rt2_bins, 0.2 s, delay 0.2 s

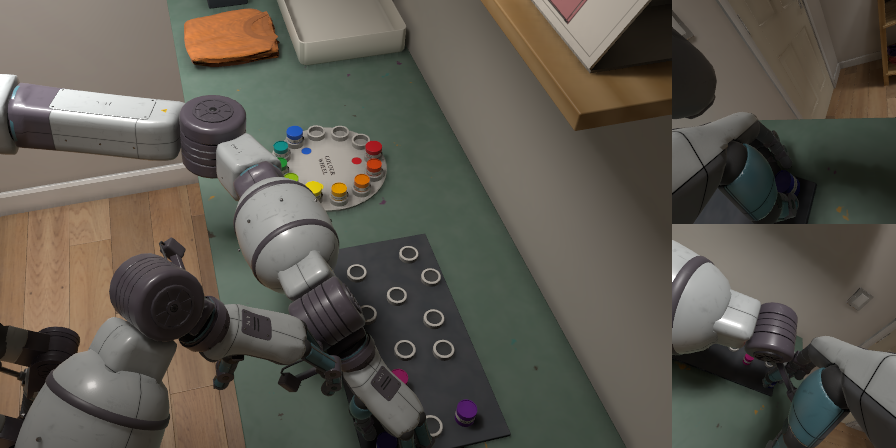R 681 -307 226, 0 0 -100, 100 -1 0, 119, tips 21 -14 152, 31 129 154, 6 130 155. L 841 -322 45, 1 -1 -100, -82 58 -2, 35, tips 21 -30 153, 33 -86 155, 9 -86 155. Base. Camera 732 -805 1088, 4 67 -74, 100 -6 0

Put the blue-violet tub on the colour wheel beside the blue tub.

0 128 128 128 128 128 128 0 128 128 128 128 128 128 128 128 128 128 128 128 128 128 128 205 128 126 128 128 130 128 128 129 128 128 128 128
